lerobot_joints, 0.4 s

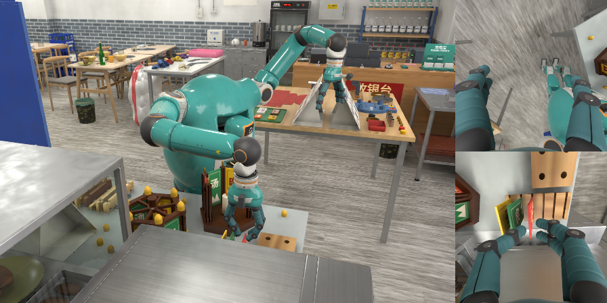R joints 91 63 -73 65 96 -91 -13, 579 -357 185, -1 0 -100, 83 55 -1, 15, tips 0 -17 146, 12 16 146, -12 15 146. L joints 7 136 21 109 -43 86 -60, 340 328 370, 0 0 -100, 0 -100 0, 126, tips 0 75 145, 12 -74 147, -12 -74 147. Torso joints 472. Base. Camera 1156 -902 756, -70 59 -39, 64 76 0
{"right_j1.pos": 91.5, "right_j2.pos": 63.5, "right_j3.pos": -73.1, "right_j4.pos": 64.6, "right_j5.pos": 95.8, "right_j6.pos": -91.0, "right_j7.pos": -12.6, "right_grip.pos": 12, "right_thumb_x.pos": 0.0, "right_thumb_y.pos": -16.6, "right_thumb_z.pos": 145.5, "right_index_x.pos": 11.5, "right_index_y.pos": 15.6, "right_index_z.pos": 146.4, "right_middle_x.pos": -11.5, "right_middle_y.pos": 15.5, "right_middle_z.pos": 146.1, "left_j1.pos": 6.5, "left_j2.pos": 136.0, "left_j3.pos": 20.9, "left_j4.pos": 108.9, "left_j5.pos": -43.0, "left_j6.pos": 86.2, "left_j7.pos": -60.1, "left_grip.pos": 100, "left_thumb_x.pos": 0.0, "left_thumb_y.pos": 75.1, "left_thumb_z.pos": 145.4, "left_index_x.pos": 11.5, "left_index_y.pos": -74.1, "left_index_z.pos": 146.5, "left_middle_x.pos": -11.5, "left_middle_y.pos": -74.1, "left_middle_z.pos": 146.5, "t1.pos": 472.2, "forward.pos": 0.0, "left.pos": 0.0, "turn_left.pos": 0.0}

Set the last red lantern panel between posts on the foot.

{"right_j1.pos": 90.9, "right_j2.pos": 63.5, "right_j3.pos": -73.0, "right_j4.pos": 65.1, "right_j5.pos": 95.5, "right_j6.pos": -90.3, "right_j7.pos": -12.2, "right_grip.pos": 12, "right_thumb_x.pos": 0.0, "right_thumb_y.pos": -16.5, "right_thumb_z.pos": 145.2, "right_index_x.pos": 11.5, "right_index_y.pos": 16.0, "right_index_z.pos": 146.2, "right_middle_x.pos": -11.5, "right_middle_y.pos": 16.1, "right_middle_z.pos": 146.2, "left_j1.pos": 6.5, "left_j2.pos": 136.0, "left_j3.pos": 20.9, "left_j4.pos": 108.9, "left_j5.pos": -42.9, "left_j6.pos": 86.2, "left_j7.pos": -60.1, "left_grip.pos": 100, "left_thumb_x.pos": 0.0, "left_thumb_y.pos": 75.1, "left_thumb_z.pos": 145.4, "left_index_x.pos": 11.5, "left_index_y.pos": -74.1, "left_index_z.pos": 146.5, "left_middle_x.pos": -11.5, "left_middle_y.pos": -74.1, "left_middle_z.pos": 146.5, "t1.pos": 472.2, "forward.pos": 0.0, "left.pos": 0.0, "turn_left.pos": 0.0}
